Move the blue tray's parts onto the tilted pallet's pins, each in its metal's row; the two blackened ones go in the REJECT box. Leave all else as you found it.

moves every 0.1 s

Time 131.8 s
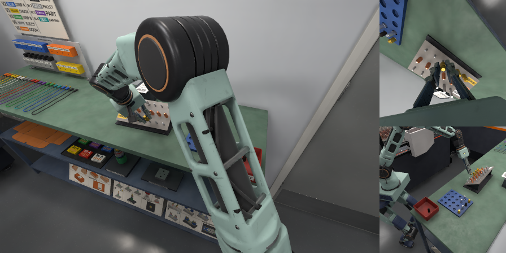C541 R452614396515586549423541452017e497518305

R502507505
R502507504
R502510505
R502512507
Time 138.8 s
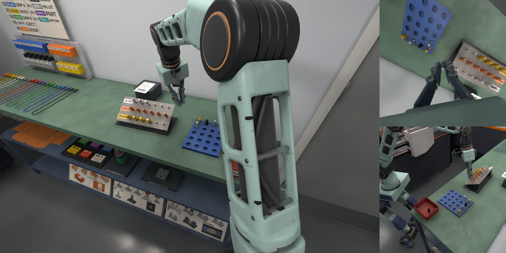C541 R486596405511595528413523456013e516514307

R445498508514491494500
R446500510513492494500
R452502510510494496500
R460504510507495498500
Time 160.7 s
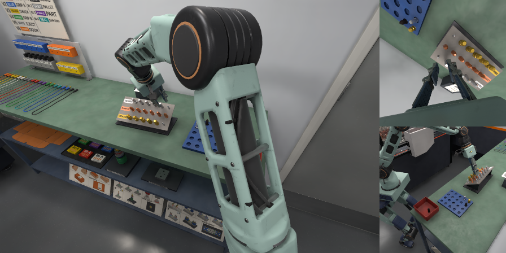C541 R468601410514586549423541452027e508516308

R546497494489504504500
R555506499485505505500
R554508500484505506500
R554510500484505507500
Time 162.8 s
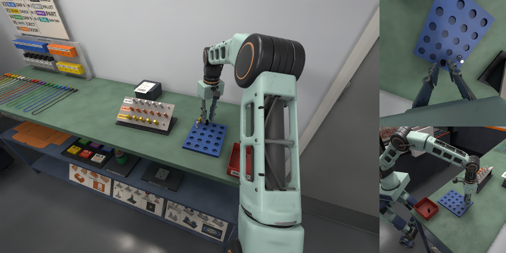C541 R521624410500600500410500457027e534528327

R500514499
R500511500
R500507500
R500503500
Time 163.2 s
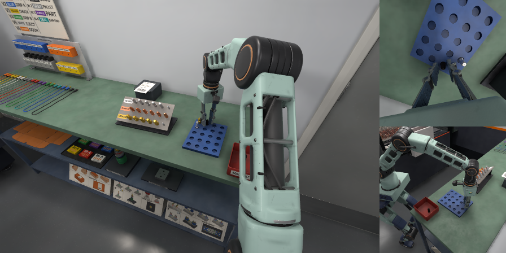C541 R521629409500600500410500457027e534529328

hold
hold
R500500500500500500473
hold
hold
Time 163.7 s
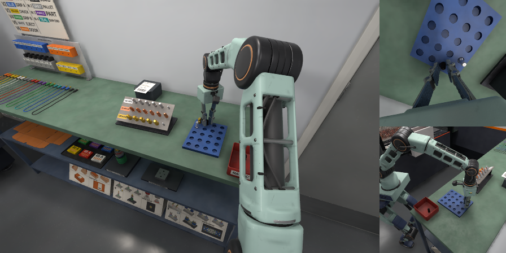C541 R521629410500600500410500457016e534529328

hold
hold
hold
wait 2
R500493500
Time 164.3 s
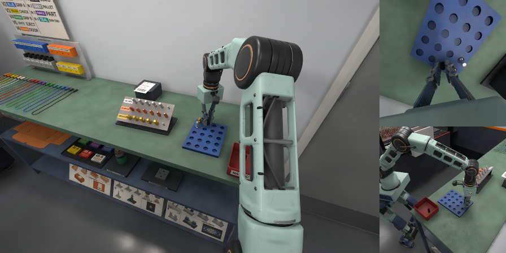C541 R521629409500600500410500457013e534529328

R500485500
R500472500
R501462499
R504456492
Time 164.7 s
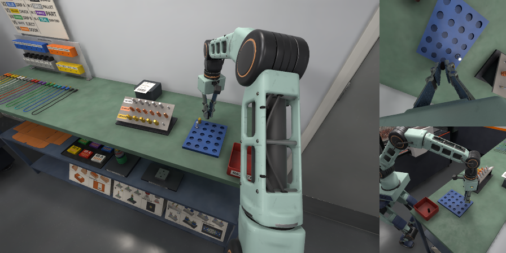C541 R522615409500600500410500457013e534526325

R509457482500501500500e506480478
R515466470500502500500
R520478461499503500500
R522489456499503500500
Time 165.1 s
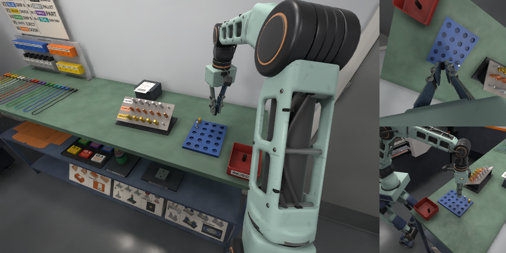C541 R529602395500600501408500460013e537515312

R523496454499503500500
R523501453499503500500
R523504454499504501500
R523506453499504501500
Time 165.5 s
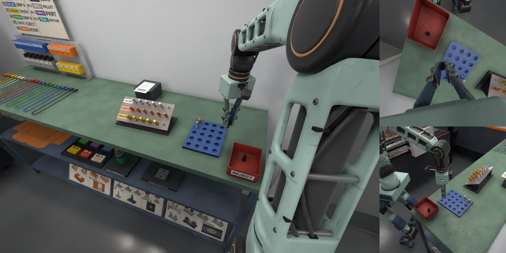C541 R539603375499600501406499465013e538506293

R522508454499503500500
R522510454499503500500
R522511456499503500500
R520513461499502500500
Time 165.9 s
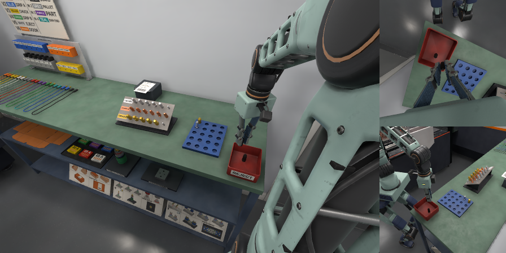C541 R548608356498600501405499469013e535501278

R515514469
R510513480
R505511490
R502506496
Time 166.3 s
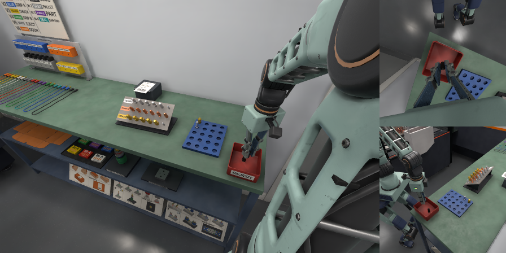C541 R552613348498600500405499469013e534500273

R501502499
R500500500500501500500
hold
hold
hold
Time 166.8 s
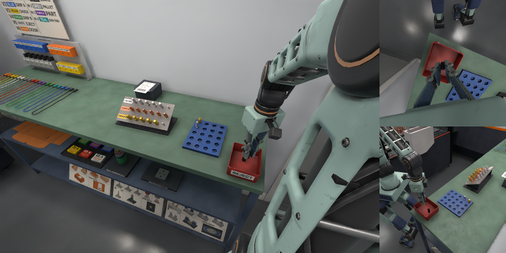C541 R552613348499600500405499470013e534500273

R501501502
R501504504
R501507504
R501511503500500499500
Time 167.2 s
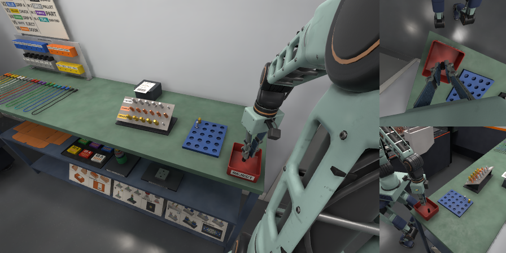C541 R553616349499600500405499470013e535501275

R501519501
R500526500
R500526500
R500520500501500500500
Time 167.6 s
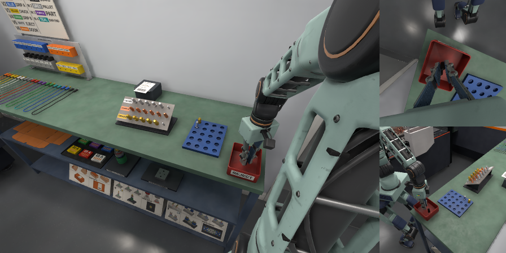C541 R553626349499600500405499470013e538502281

R500514500
R500509500
R500505500
hold
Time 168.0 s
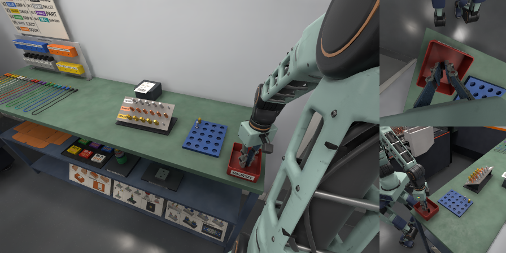C541 R553629350499600501405500469013e539503283

hold
R500502500499500500513
hold
R500502499500500500500
hold
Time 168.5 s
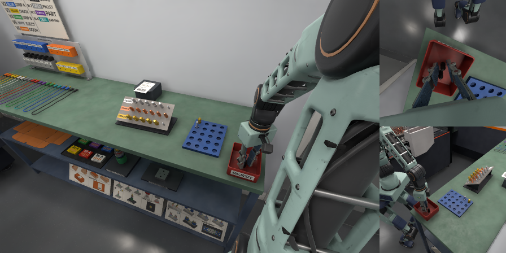C541 R553629349499600500405499469027e539503284

hold
R500500501
hold
hold
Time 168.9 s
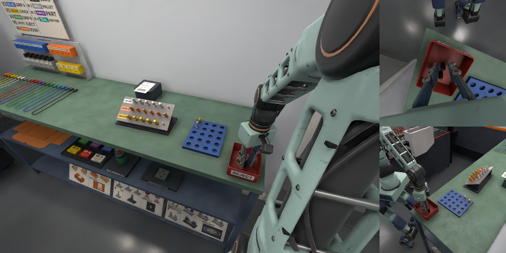C541 R553629350499600501405499470027e539503284

hold
R500493500
R500485500
R499473501
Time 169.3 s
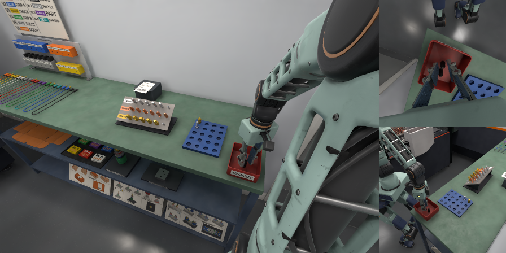C541 R553625350499600501405499470027e538502282

R496464505
R488468518
R479476533
R474485541
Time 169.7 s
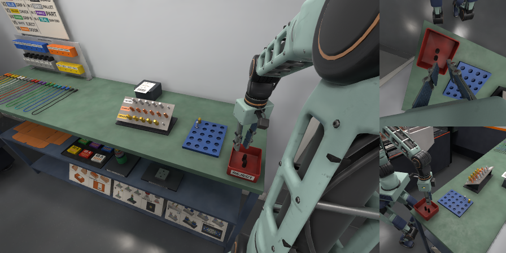C541 R546612360500600501405500470027e536502280

R473490543
R472494543
R472496543
R471496544500499500500e503515536
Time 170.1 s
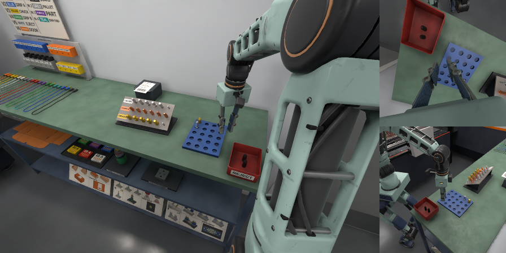C541 R534609378500600500405500470027e537506294

R471497544
R472499544
R472501543
R473504543
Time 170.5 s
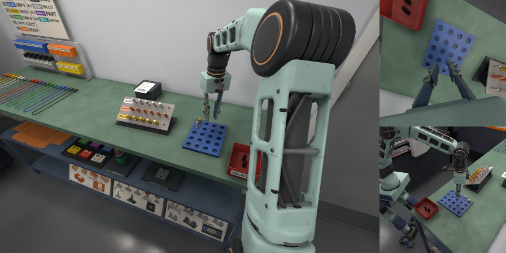C541 R523608395500600499405500469027e535515312

R474508542
R477515536
R483520528
R490518516
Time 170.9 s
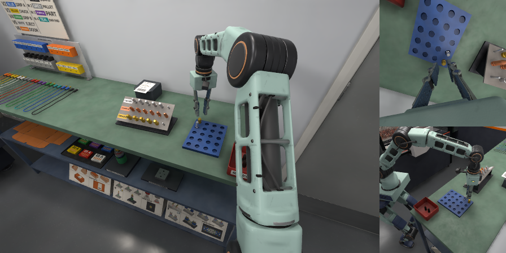C541 R513615411500600499405500469027e531528326

R496513506
R499507501
R500503500
hold
hold
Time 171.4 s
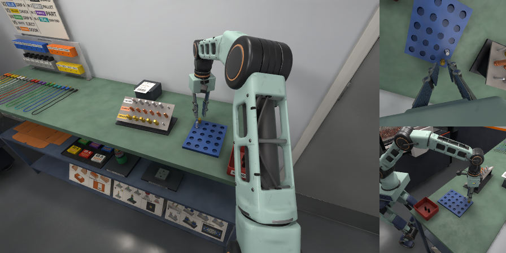C541 R512618412500600500405500469027e530529328

hold
R501504500
R502509501
R502514501
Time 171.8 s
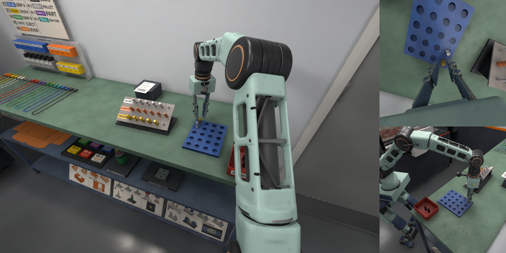C541 R513621412500600500405500469027e530530328

R501517501
R500517500
R500514500
R500510500
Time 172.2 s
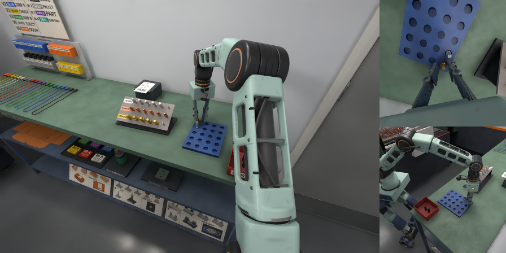C541 R513627412500600500405500469027e530532330

R500507500
R500504500
hold
hold
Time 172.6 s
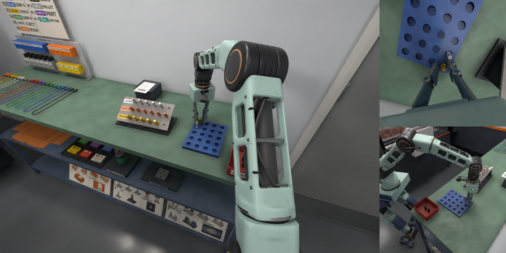C541 R513629412500600500405500469027e530532330

R500499500500500499473
hold
R500500500
hold
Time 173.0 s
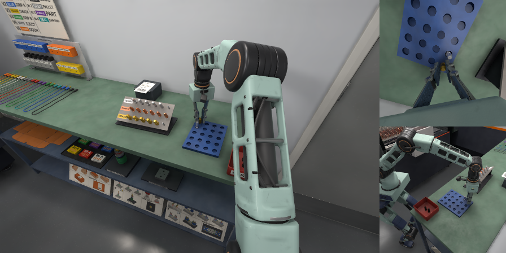C541 R513629412500600500405500469016e530532330

hold
hold
R500493500
R500484500
R500469500
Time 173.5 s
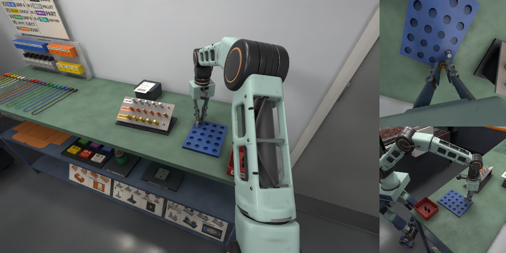C541 R513624412500600500405500469016e530531329

R499459499500499500500
R492453495502498499500
R484454489506496497500
R474461482510494495500
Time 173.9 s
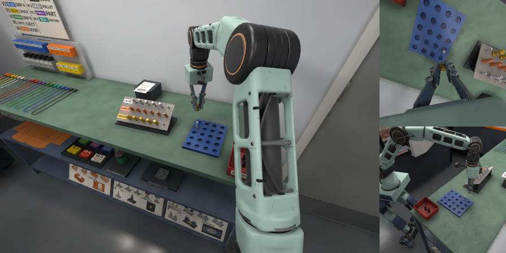C541 R508604409503600507406505465016e528523322

R466471477511493494500
R459480473512492494500
R457489472512492494500
R456494471513492494500
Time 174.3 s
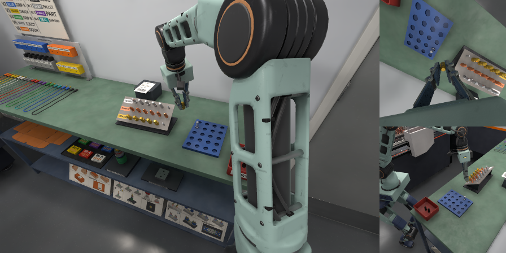C541 R490597397510596527412521457016e521511304

R454499472513492493500
R455506475513492493500
R457513480512492494500
R468522490509494496500e488502500
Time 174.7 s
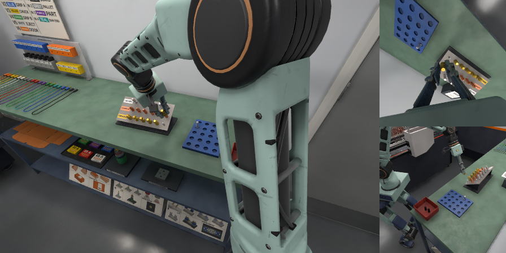C541 R471600387515588546421538452016e514507293

R480529501505496498500
R492526507502497499500
R499517507501499500500
R501507503
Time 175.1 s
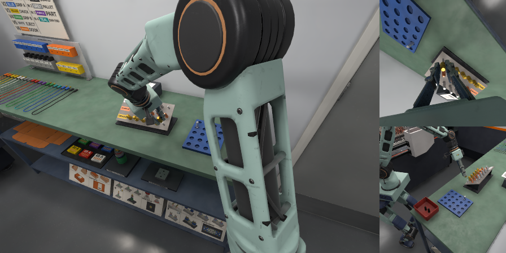C541 R468610390515586549423541452016e510509297

hold
hold
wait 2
R501506503500500499500
R502511506
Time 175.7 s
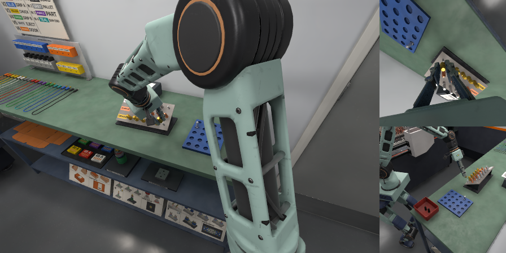C541 R468611390515586549423541452016e510510298

R502512507499500499500
R502509506
R502508505
R502508505
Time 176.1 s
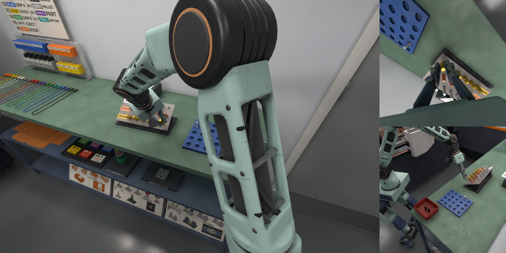C541 R469616393516586549423542451016e509512302

R502509505
R502511506
R502510506
R501507504
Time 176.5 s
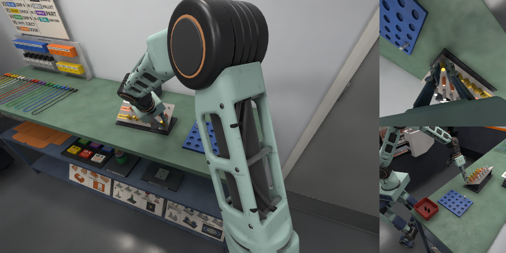C541 R470620395516586549423541451016e508514304

R501503502
hold
hold
R500500500500500500510
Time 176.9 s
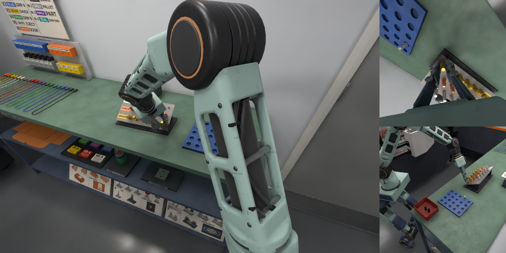C541 R470621396516586549423541451016e507514305

hold
hold
hold
hold
hold
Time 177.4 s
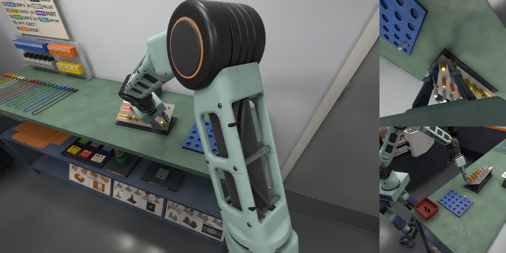C541 R470621396516586549423541451026e507514305

R499494496
R498486492
R495475486
R494465482500500500540
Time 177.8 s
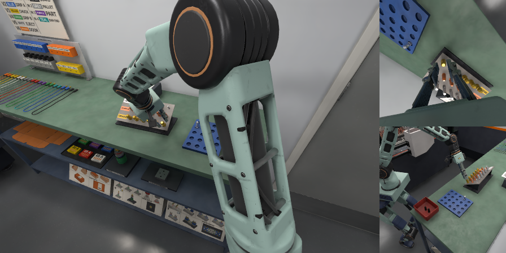C541 R469613391515586549423542451027e509512301

R495456484500500500540
R496450488500500500540
R498452494500500500540
R499460498499500500540
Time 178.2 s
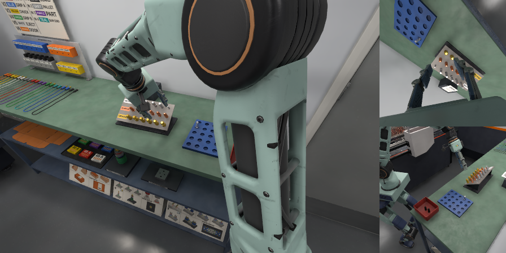C541 R467595387515586549423542451067e513506291

R500472501499500500540
R500482501500500500540
R500491500500501499540
R500497500500501500528
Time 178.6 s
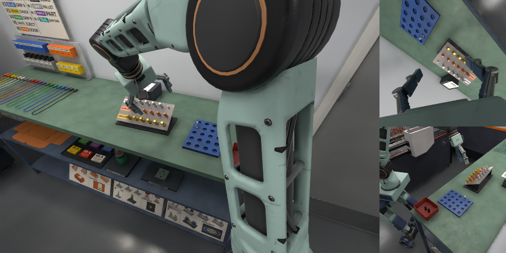C541 R467586387516586549423541451131e514506290

R500501500500500500500
hold
R501501501500500500460
R506503503500500500460
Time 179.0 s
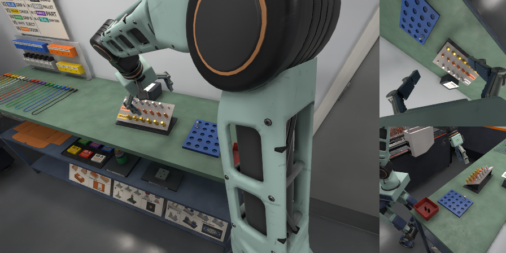C541 R468586387515586549423541451131e514506290

R513506506499500500460
R523511509496502502460
R532516513492504504460
R539519516488505506460
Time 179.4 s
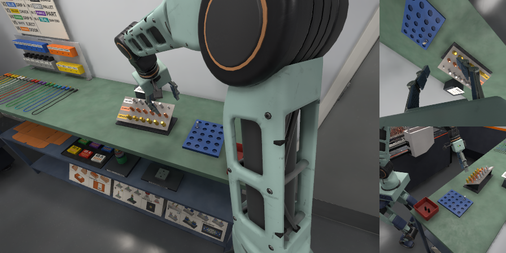C541 R479591392514590541420534451076e517506292

R541520516485505507460
R541521516484505507460
R540522517484505507473
R538525516485506507500
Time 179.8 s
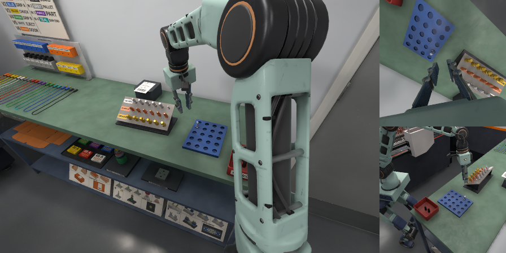C541 R497601399506598517413514452027e523511305

R536528514485506506500
R530530511488505505500e518524534
R522530509492503504500
R512524505496501502500
